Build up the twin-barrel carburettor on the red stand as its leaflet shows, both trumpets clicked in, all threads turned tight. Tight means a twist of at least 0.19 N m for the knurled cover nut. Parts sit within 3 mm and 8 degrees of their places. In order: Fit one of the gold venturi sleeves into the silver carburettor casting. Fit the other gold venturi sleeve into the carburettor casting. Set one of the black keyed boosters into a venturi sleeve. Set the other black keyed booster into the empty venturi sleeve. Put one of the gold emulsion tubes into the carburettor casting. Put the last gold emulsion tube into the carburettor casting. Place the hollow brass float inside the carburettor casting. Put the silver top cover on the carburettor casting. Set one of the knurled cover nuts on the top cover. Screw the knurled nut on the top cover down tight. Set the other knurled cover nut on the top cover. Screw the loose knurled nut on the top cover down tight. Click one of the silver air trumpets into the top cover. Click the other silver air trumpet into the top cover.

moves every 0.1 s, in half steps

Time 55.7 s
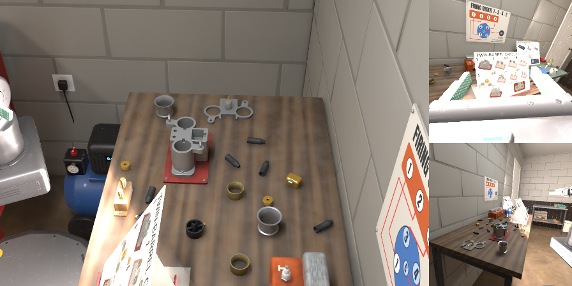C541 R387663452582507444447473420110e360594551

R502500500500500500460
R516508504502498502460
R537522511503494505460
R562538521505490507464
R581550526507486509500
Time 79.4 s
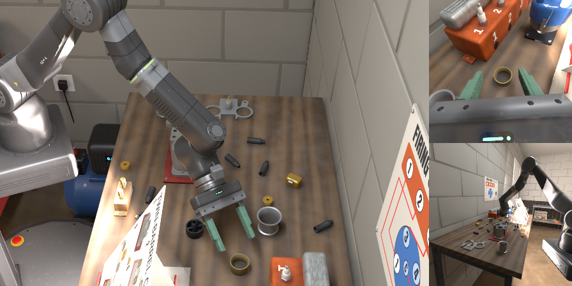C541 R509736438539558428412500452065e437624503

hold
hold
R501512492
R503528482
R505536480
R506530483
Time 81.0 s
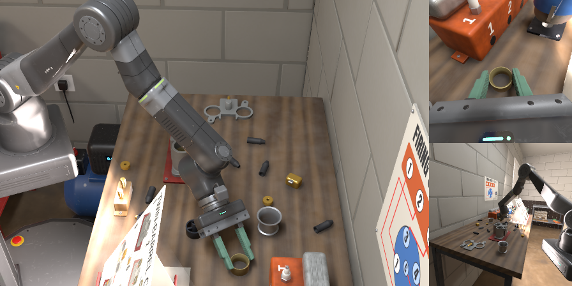C541 R511746432539557428412500452042e442632498

R498496502500500500490
R498498502500500498490
R498498502500500498490
R498498500500500500500
hold
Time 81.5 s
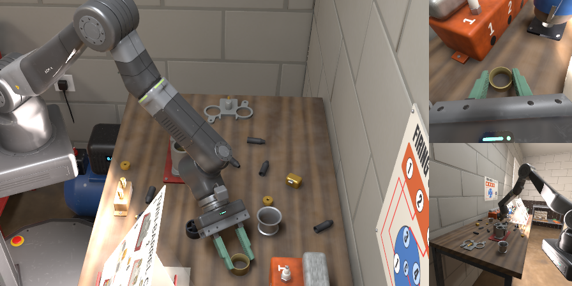C541 R511746432539557428412500452042e442632498

hold
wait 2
R498472502
R498442502
R495414505
R494402511
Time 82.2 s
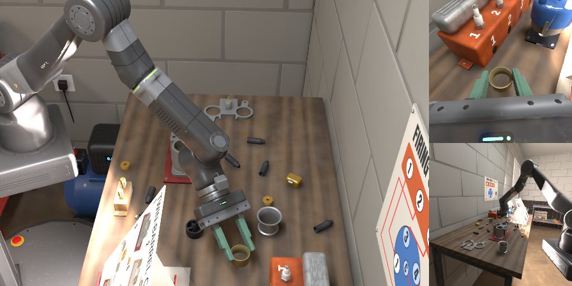C541 R511735432539557428412500452042e437625500

R490400527500496500500
R483408546500494500500
R476428569500492500500
R472452587500490500500
R470476597500490500500
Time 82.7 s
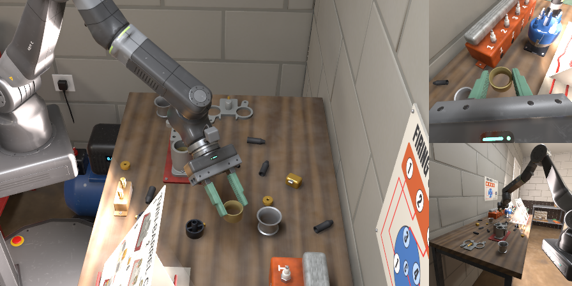C541 R506714447544557431415500447042e422610511

R467492602500490500500
R467500602500490500500
R465502602500488500500
R465502602500488500500
R465502602500490500500
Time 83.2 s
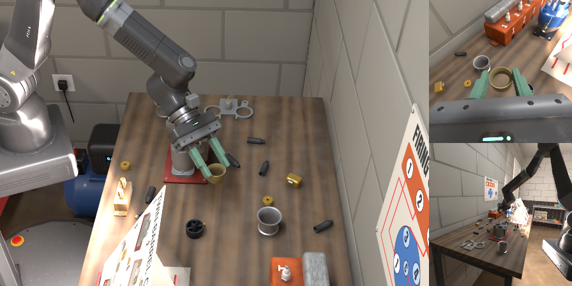C541 R498714474551557435421500438042e415603525

R467504602500490500500
R467504602500488500500
R467502604500488500500
R465502604500488500500
R465502602500490500500
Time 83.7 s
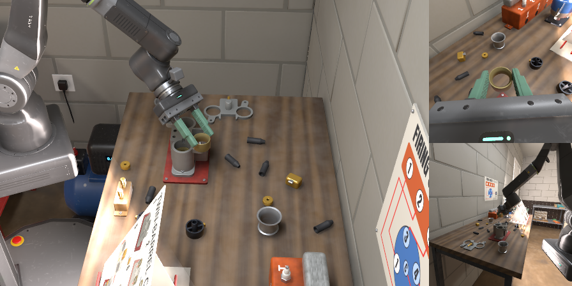C541 R489715502557557441428500430042e409599538

R465504602502490500500
R467504602502488500500
R468504600500488500500
R471512589500490500500
R476522573500492500500
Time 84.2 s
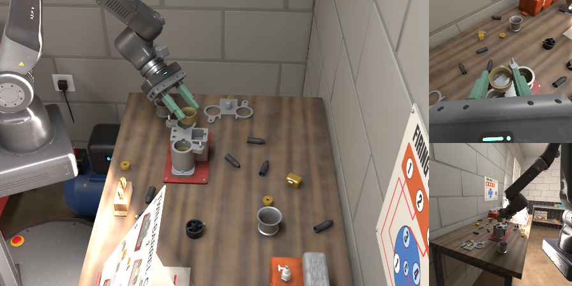C541 R481716527562557447435500424042e405598549

R486532544
R496534518
R500524500
R498508498
R496500499500498500500
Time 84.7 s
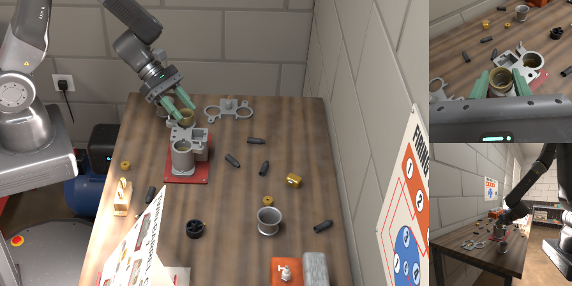C541 R479723535564557448437500422042e411601554

R498498500
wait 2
R498498500
hold
R498498498
hold
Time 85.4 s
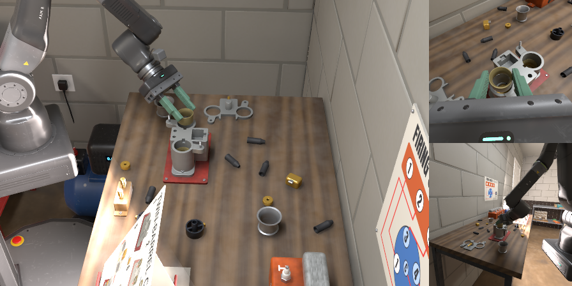C541 R479723535564557449438500422042e410601554

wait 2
R498500500
R498504500502500500500
R498508500
R498508500
R498508500
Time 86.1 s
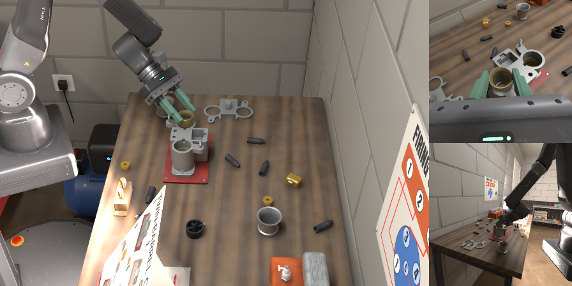C541 R479725535564558449438500422042e412601554

R498508500
R498508500
R498508500
R498508500
R498508500
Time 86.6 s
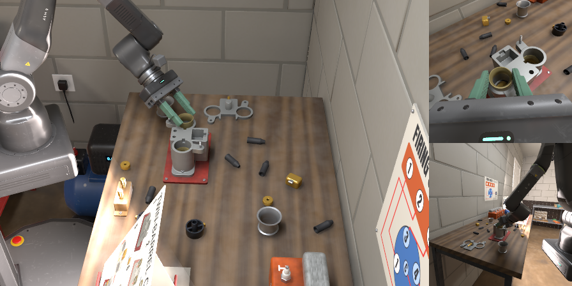C541 R479727534564558449438500422042e415603555

R498506500
hold
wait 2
R500498500500500500510
hold
hold
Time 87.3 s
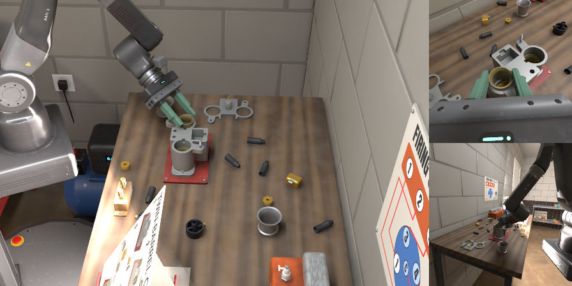C541 R479728535564558449438500422042e416603556

hold
hold
hold
hold
hold
R493482489500504500494
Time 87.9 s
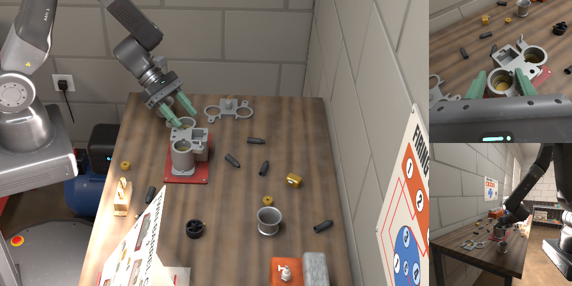C541 R479728535564558449438500422052e415603556

R488468472500508500500
R476474438502518500500
R466490408502526500500
R462496394502530502500
R460498393502530502500
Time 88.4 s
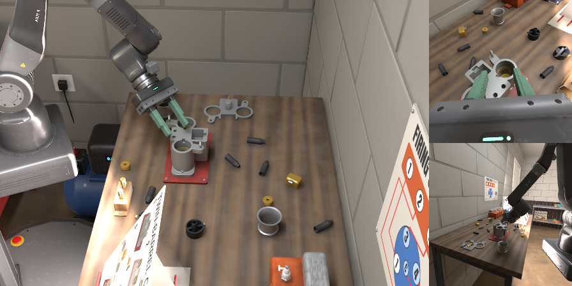C541 R473723517553559439425501434046e410600546

R460498393502530500500
R460498395500532500500
R460498395500532502500
R460498395502530502500
R460498395502530502500
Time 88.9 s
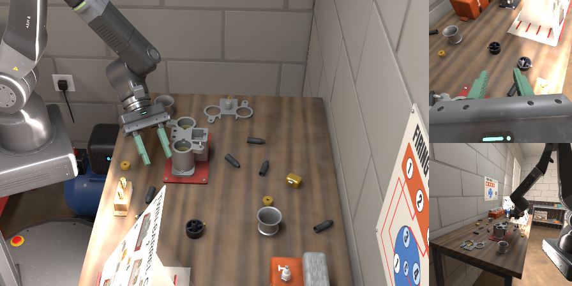C541 R463723491536560429411501455046e409599533

R460502399500530502500
R469518421500524500500
R477536446500518500500
R487544474
R497540492
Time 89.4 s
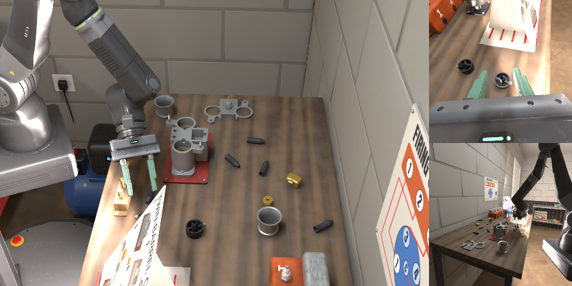C541 R455728469519562424403500476046e416604523

R500522502
R497506504
hold
hold
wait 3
R500500502
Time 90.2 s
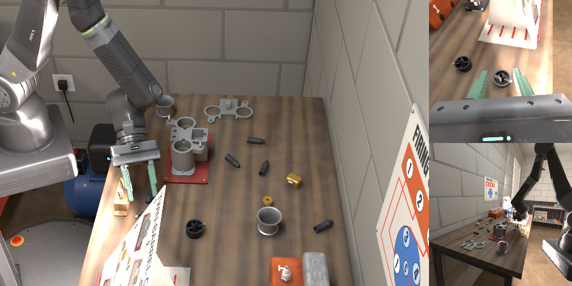C541 R455733469519561423403500476046e420606522

hold
hold
hold
R498498500502496500500
R498498500506488503500
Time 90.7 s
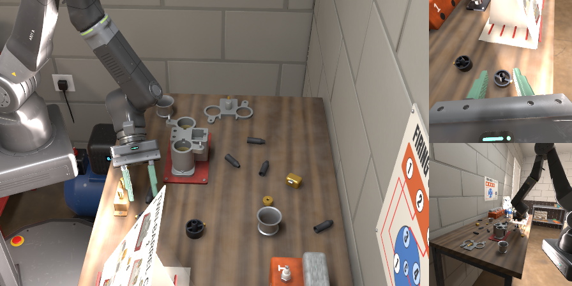C541 R455733469521562425404500473046e419605522

R496498499510478503500
R494500499512472504500
R492500501512472504500
R494500501510476503500
R496498501506482503500
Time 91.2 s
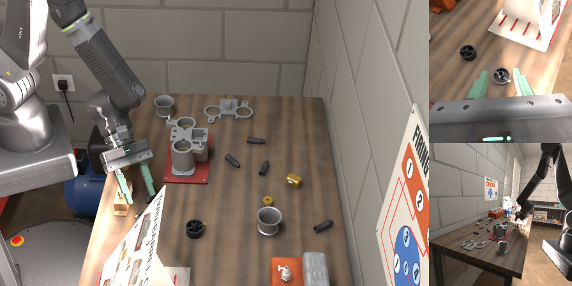C541 R454733469534570437412500452046e411602520

R498500502504490503500
R500500502502496500500
hold
hold
R498498500500506500500
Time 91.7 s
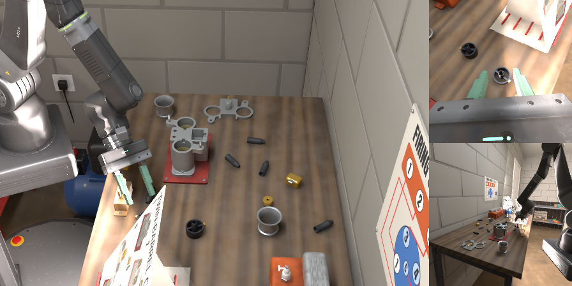C541 R454733469536571439414500450046e410601519

R500498500500514500500
R502498502500524500500
R503500505500532500500
R501500504500532500500
R502500502500528500500
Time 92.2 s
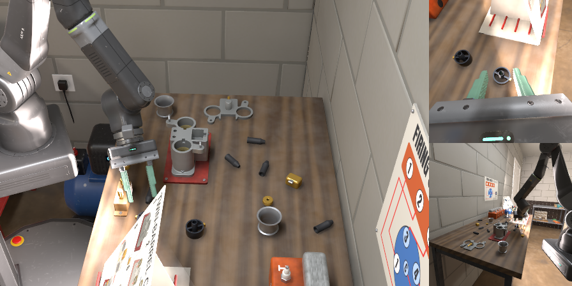C541 R455733469520571432404500472046e413602519

R500498502500520500500
R500498502500512500500
hold
hold
R498500502
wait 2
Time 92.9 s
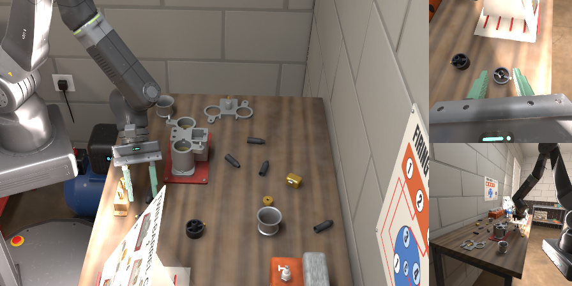C541 R455733469514571431402500480046e414603519

R498498500500494500500
R498498500500486500500
R496498499500476500500
R494498501500470500500
R494500501500468500500
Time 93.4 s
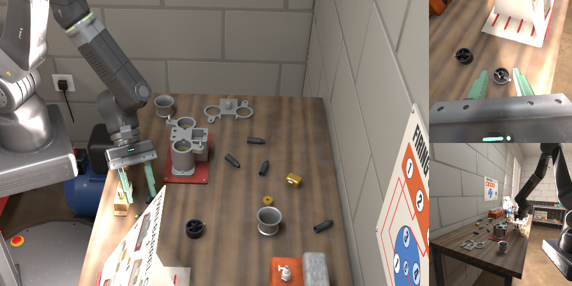C541 R454733469527571435408500462046e411602519

R496500501500472500500
R498500502500480500500
R496498501498490500500
R498498502498496500500
hold
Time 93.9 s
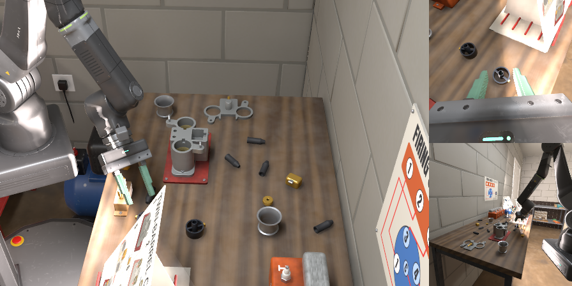C541 R454733469535571439413500450046e410601519

hold
R500498500500506498500
R500498502500514498500
R500500502500514500500
R502500502500512500500
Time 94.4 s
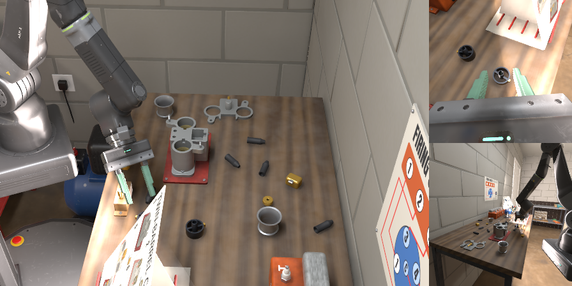C541 R454733469530571436410500457046e411602519

hold
hold
hold
R501514494
R504530486
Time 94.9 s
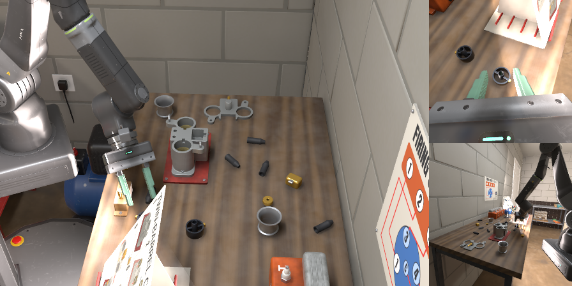C541 R455736468529571436409500459046e413603519

R506534485
R506530487
R504526488
R503522492
R501512496
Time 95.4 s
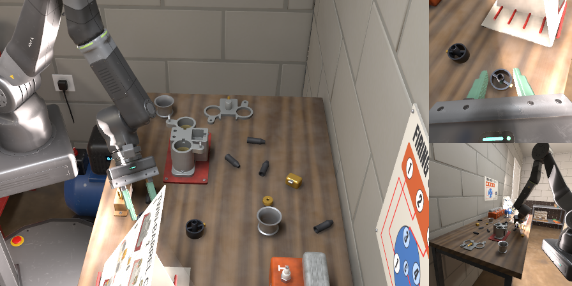C541 R456743464529571436409500459046e422609514

hold
hold
R500498502500500500460
R500498502500500500460
R498498502500500500460
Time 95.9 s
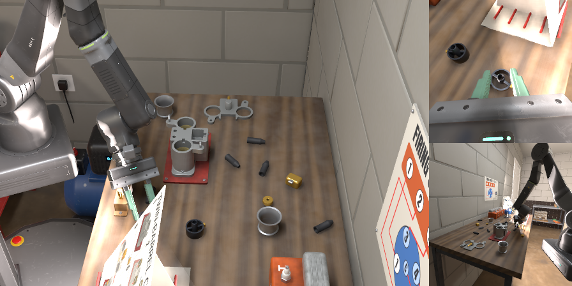C541 R456743464529571436409500459025e423609514

R498498502500500500465
hold
hold
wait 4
R498476500
R496452499498502502500
